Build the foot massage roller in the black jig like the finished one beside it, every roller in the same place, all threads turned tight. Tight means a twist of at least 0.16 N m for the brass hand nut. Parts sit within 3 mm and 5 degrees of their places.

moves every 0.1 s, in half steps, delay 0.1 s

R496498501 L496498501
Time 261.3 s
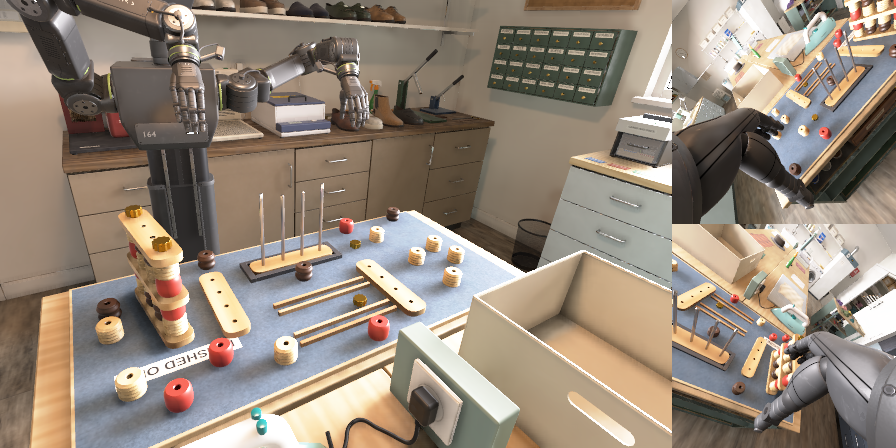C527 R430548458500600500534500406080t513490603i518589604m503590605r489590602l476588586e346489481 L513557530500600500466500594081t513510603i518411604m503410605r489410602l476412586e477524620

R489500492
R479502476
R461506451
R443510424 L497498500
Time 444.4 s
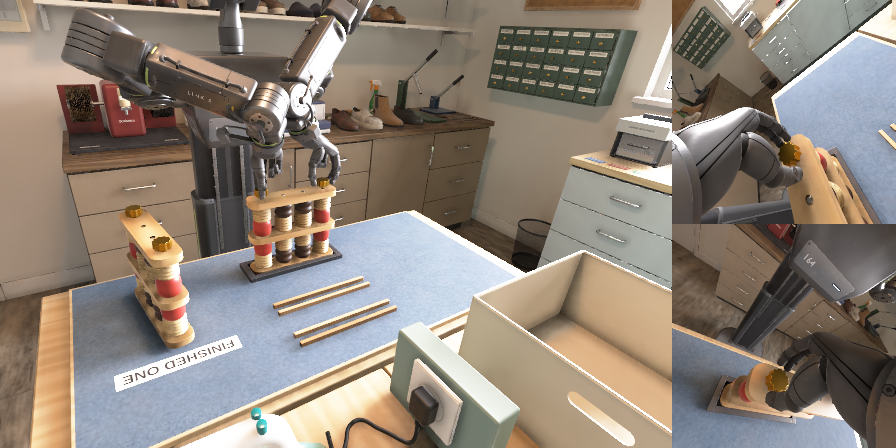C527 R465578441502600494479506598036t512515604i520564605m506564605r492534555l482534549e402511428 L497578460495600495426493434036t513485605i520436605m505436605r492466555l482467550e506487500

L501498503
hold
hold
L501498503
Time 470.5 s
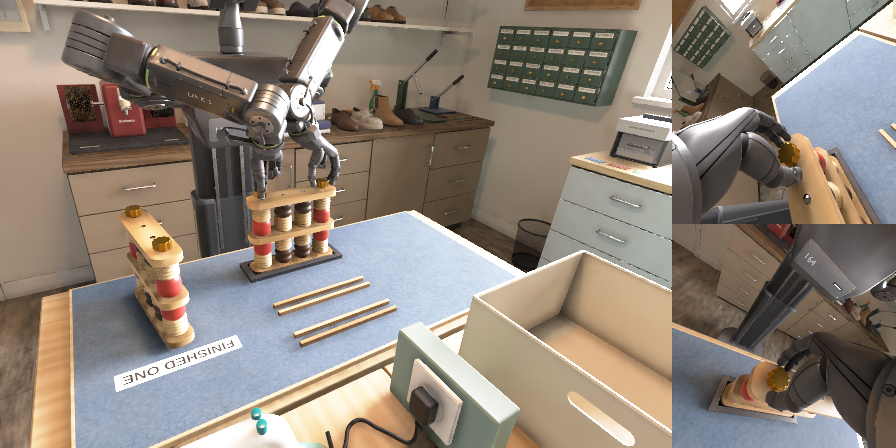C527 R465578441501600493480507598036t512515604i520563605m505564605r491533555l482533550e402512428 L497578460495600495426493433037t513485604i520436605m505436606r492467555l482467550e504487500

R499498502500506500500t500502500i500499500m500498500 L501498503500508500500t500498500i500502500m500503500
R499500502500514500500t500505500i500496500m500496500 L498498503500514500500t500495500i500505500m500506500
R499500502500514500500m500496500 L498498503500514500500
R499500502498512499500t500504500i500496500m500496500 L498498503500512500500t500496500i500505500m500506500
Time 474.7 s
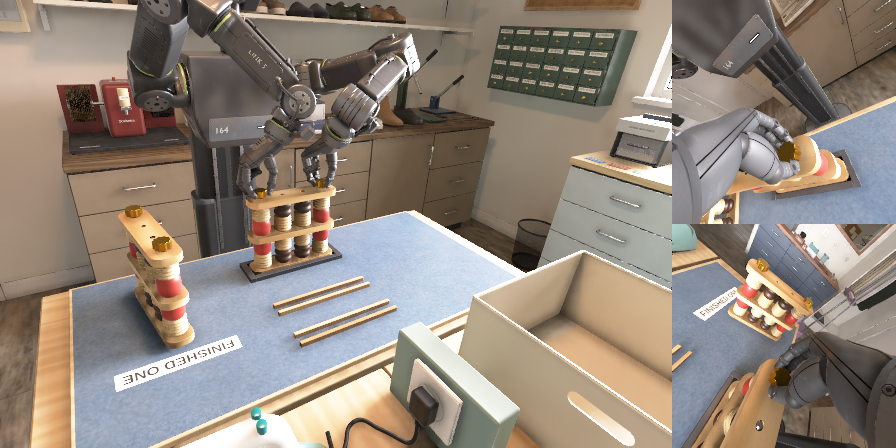C527 R465579440506600502409506459020t513523604i520554605m505556606r492536547l482535543e426487453 L496579460504600495576494436019t513476604i521443605m505446606r491464547l482465543e539513509

R501496503501474498500t500502500i500499500m500498500 L499498502500486496500t500498500i500501500m500501500
R500496504501466498500t500499500i500501500m500501500 L498498503499482497500t500501500i500499500m500499500
R500498504501460498500t500499500i500501500m500501500 L500498504501478498500t500501500i500498500m500499500e504494509
R501498503498442499500t500498499i500501499m500502499 L500498504501456498500t500501500i500498500m500498500
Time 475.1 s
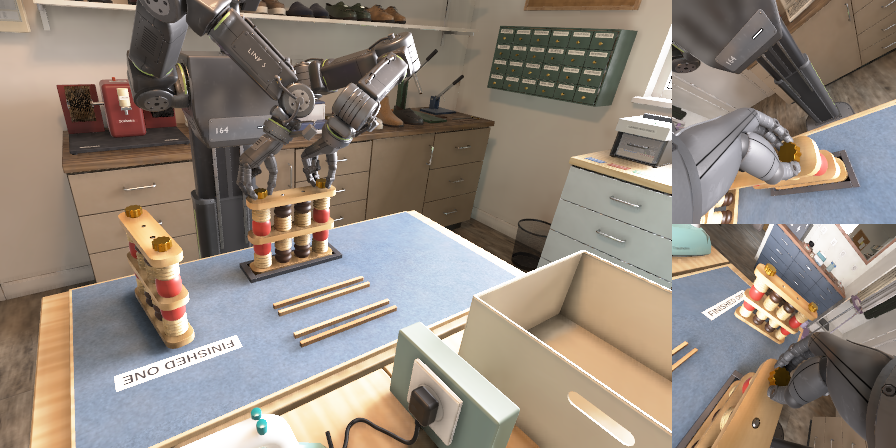C527 R465579441505600503414506450022t513522604i520556606m505557606r492536547l482535543e425486453 L496579459505600496580493440022t513478604i521443605m505445606r491464547l482465543e539513510

R499498502497422498500t500497499i500501499m500502499 L499498502501428498500t500501500i500497500m500497500
R496498502491396495500t500493500i499507500m500507500r500500501l500500501e455478494 L499498502499396497500t501505500i500494500m500492500r500500501l500500501e544512563
R495498504488376488500t499488501i499513500m500511500r500498505l500500503e417500452 L499498502498374499500t500506500i499496500r500503503l500501503
R495498504487366476500t499484501i500516500m500515500r500499504l500499503e374526418 L499498502498362499500t500504500m500495499r500501505l500501502e543500584
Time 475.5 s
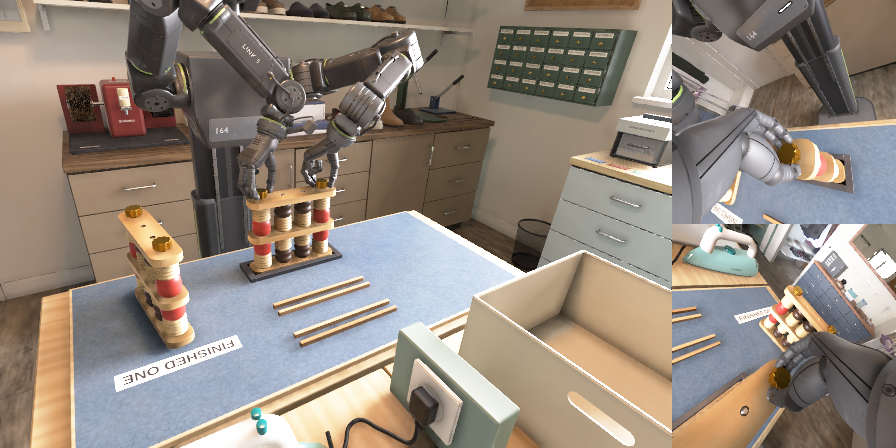C527 R465579440505600504441506419029t513518604i520559605m505561606r492536547l482535543e421483454 L497579460508600499596492473029t513481604i521439605m505441606r491464547l482465543e543512516

R493500503490364466500t500489500r500498503l501498504e334564391 L497498501497358501500m501498499r500501503l501501504
R493500500496378460500i500506500r500499504l500499503e312602389 L495498497497358501500r500500502l500500503e501446561
R491500499500396461500e307630405 L493496496496362502500i500499500r500500502
R492498498502428469500t500499500r500501503l500500501e347618436 L492496498498378503500l500500501
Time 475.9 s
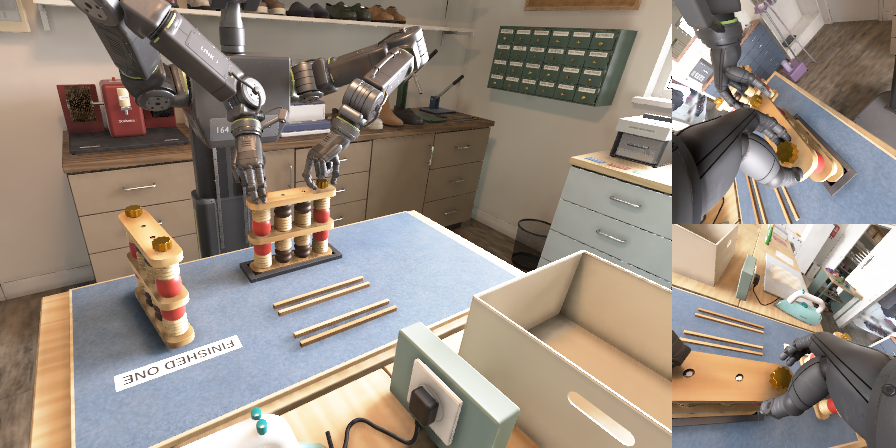C527 R465578441520598508523504403059t513504604i520575605m505575606r492533553l482534548e389496434 L497579460508600505580491559036t513485604i520438605m505436605r491466552l482466548e546503530

R493498496502456478500l501499502e396586468 L496496502498398503500r500500502e404370485
R495500497502474485500r500500501 L500496504498412503500r500500502l501500501e428416485
R498502499502482489500 L500498507499410502500e486488492
R502510501 L502500504499392502500r500500501l500500501e534552486
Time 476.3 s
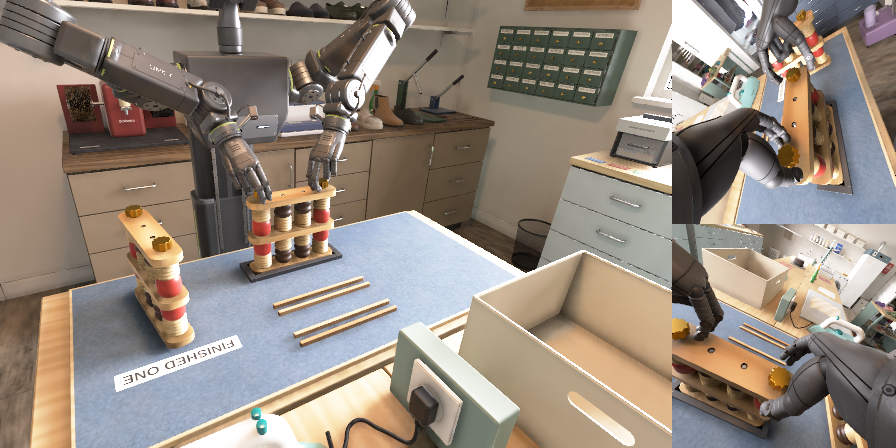C527 R464578440528595516548500412060t513503604i520576605m505576606r492534555l482533550e376506430 L496579459504600507538492592037t513485604i520436605m506436605r491466554l482466549e535488529

R503516502501496498500 L504498498496372500500l500501501e547582465
R502520501 L507496497496358500500
R499518502 L504496498496354500500e465514418
R497512501 L500496500497354498500e417468408
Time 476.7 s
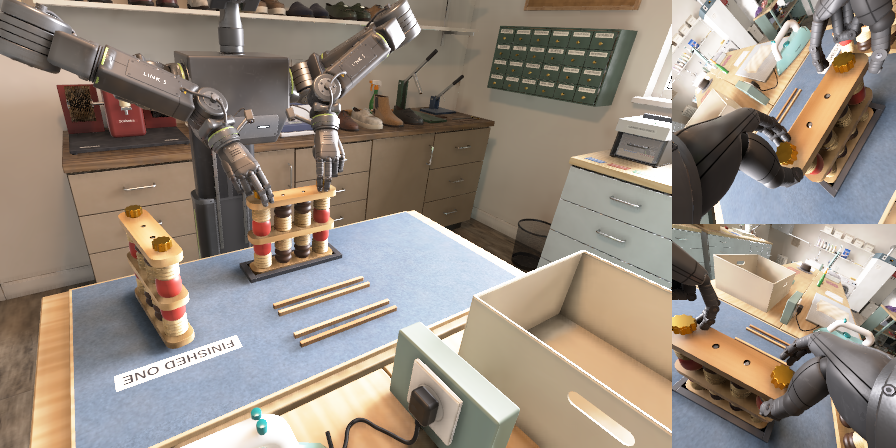C527 R465581441529594518552500414060t513503604i520576605m505576606r492534555l482533550e374510429 L497579460497600508462492592037t513486604i520436605m506436605r491466555l482467550e538497521

L496496502499354497500e383442411
L498498503499354497500e378450420
L500498504499354497500e381462431
R501498503 L500498504499354497500e387474439
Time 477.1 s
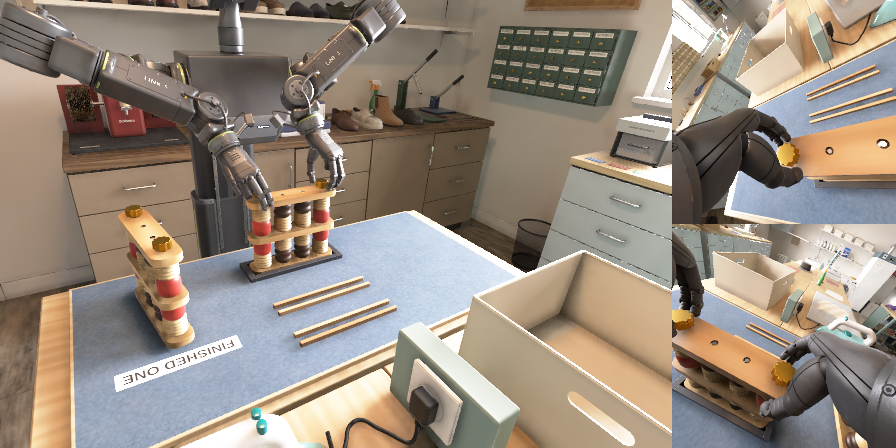C527 R465582440530594518552500414060t513503604i520576605m505576606r492534555l482533550e375511429 L497579459493600503410492543037t513486604i520436605m506436605r491466555l482467550e524490511

L500498504501360498500e403484449
L497498505500374500500e421494460
L496498502500398500500
L496498502500428500500
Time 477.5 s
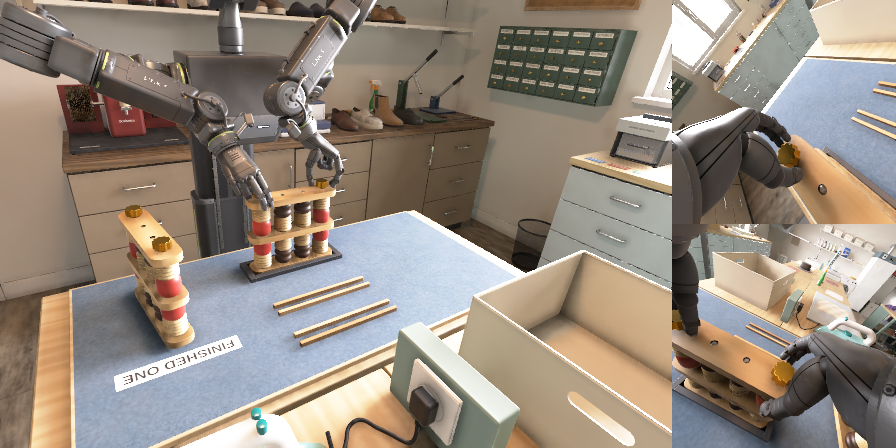C527 R465582440530594518552500414060t513503604i520576605m505576606r492534555l482533550e375510429 L497579460494600497407493464037t513486604i520436605m506436605r491466555l482467550e507486502

L498498503500454500500
L500498504500476500500
hold
L501500503
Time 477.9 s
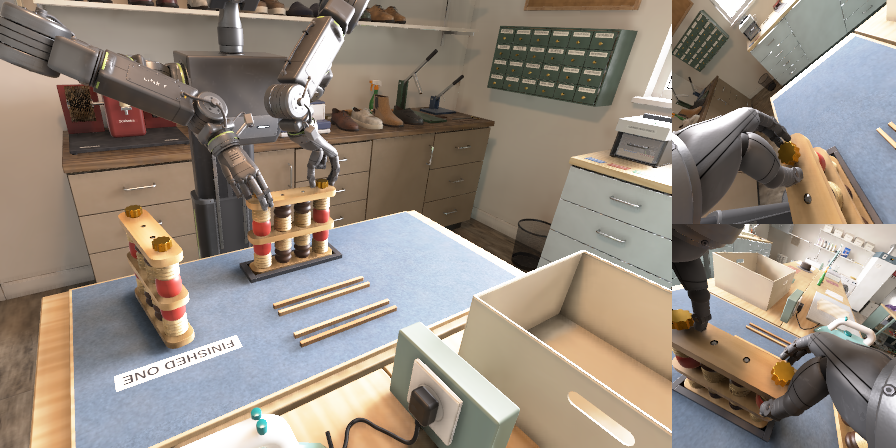C527 R465582440530594518552500414060t513503604i520576605m505576606r492534555l482533550e374510429 L497578460495600495425494435037t513486604i520436605m506436605r491466555l482467550e505487500

L501500503
hold
Rt500502500i500498500m500499500 Lt500498500i500502500m500501500
R501500503t500505500i500495500m500495500 L501498503500506500500t500495500i500505500m500505500
R501502503t500505500i500495500 L501498503500512500500t500495500i500505500
Rt500505500i500495500m500495500 L501498503499514502500t500495500i500505500m500505500
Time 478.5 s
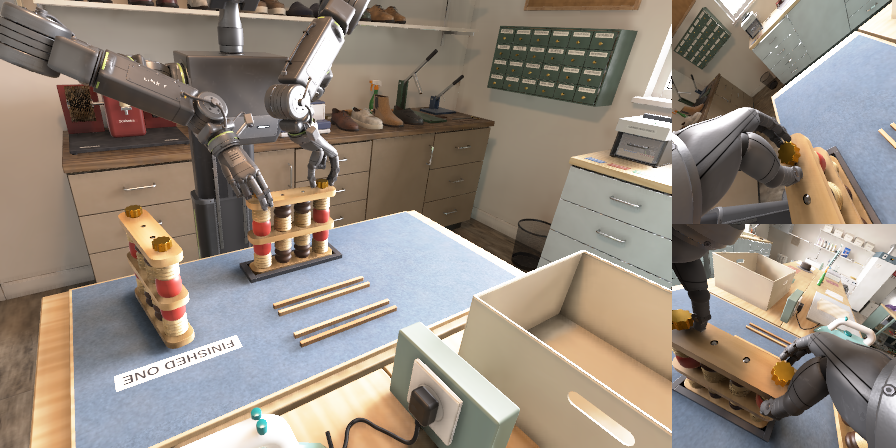C527 R465582440530594518552500414054t513506604i520572605m505573606r492534555l482533550e374511429 L497578460495600496424494435031t513483605i520440605m506439605r491466555l482467550e505487500

Rt500505500i500495500m500495500 L501500503499512502500t500496500i500505500m500505500
Rt500505500i500495500m500495500 L501500503500512500500t500496500i500501500m500505500
Rt500502500i500499500m500498499 L501500503500514500500t500496500m500499500
Rt501517498i499492499m500492498r500500499l500500499 L501498503500538500500t500496499i500504499m500502499e496490507
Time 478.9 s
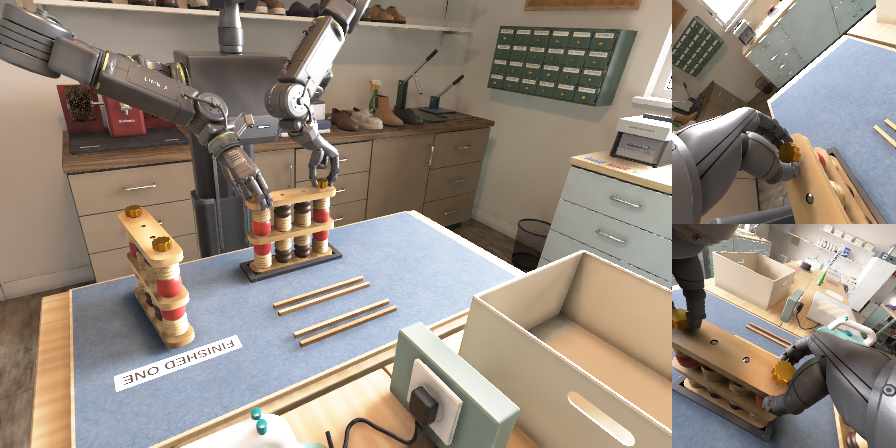C527 R465582440530594518552500414047t513509604i520569605m505569606r492534555l482533550e375511429 L497579460495600496420493441024t513479605i520442606m506443606r491466555l482467550e505487500

Rt502530493i499486498m500486496r500500497l500500498 L501498503500566500500t501484495i499511497m499509497r500500499l500500498
Rt503536490i499482497m499483495 L501498503500600500500t502472489i498516495m499516494r500500497l501500498
Rm499483495r500500497l501500498 L501500503500624500500t502474489m499514494e540484538
Rt503536489i498480496m499481494l501500498 L499498502500636500500m500512495r500500498l501499498e579504547
